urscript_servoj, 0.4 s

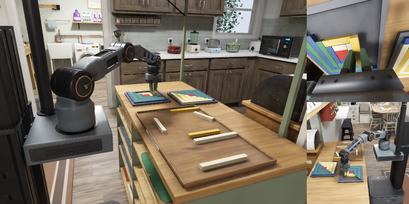R joints -42 67 42 0 71 133, 548 420 57, -1 0 -100, 100 -1 -1, 17. Torso joints 512. Base. Camera 103 -757 435, 33 88 -35, 94 -35 2
servoj([-0.7272, 1.1678, 0.7346, -0.0082, 1.2325, 2.3146])
rq_move(210)
set_torso([0.512])
set_base([0.000, 0.000, 0.0000])

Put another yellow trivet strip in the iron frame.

servoj([-0.7250, 1.1773, 0.7475, -0.0078, 1.2082, 2.3129])
rq_move(255)
set_base([0.000, 0.000, -0.0002])
